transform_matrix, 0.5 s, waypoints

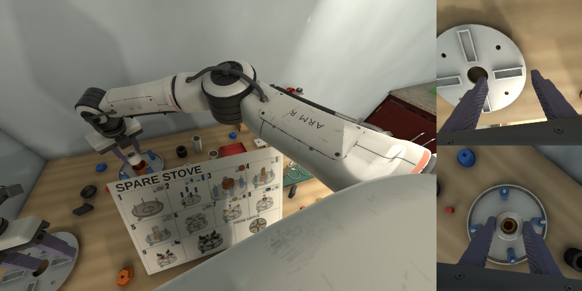R 583 132 937, 29 12 -95, 40 -92 0, 44. L 347 359 879, -15 2 -99, -11 -99 0, 70. Base. Head -24 49. Camera 141 -32 1369, 60 -27 -75, -41 -91 0
right matrix: 0.871 0.397 0.289 0.583 0.377 -0.918 0.123 0.132 0.314 0.002 -0.949 0.937; gripper: 0.044
left matrix: 0.982 -0.108 -0.152 0.347 -0.106 -0.994 0.019 0.359 -0.154 -0.003 -0.988 0.879; gripper: 0.070
base: 0.000 0.000 0.000
head: -0.418 0.849

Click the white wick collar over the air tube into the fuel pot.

right matrix: 0.872 0.396 0.288 0.583 0.377 -0.918 0.120 0.131 0.312 0.004 -0.950 0.882; gripper: 0.035
left matrix: 0.982 -0.108 -0.153 0.348 -0.106 -0.994 0.019 0.360 -0.154 -0.003 -0.988 0.878
